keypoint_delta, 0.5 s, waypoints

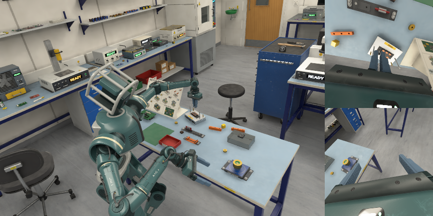R 115 811 768, 81 57 -11, -14 0 -99, 110. L 157 931 1609, -1 100 1, -74 -1 67, 7. Base. Camera 1883, -6 50 87, 99 12 0

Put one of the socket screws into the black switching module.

R499501499502497502503501502 L493533549496499486500499514 B500500500
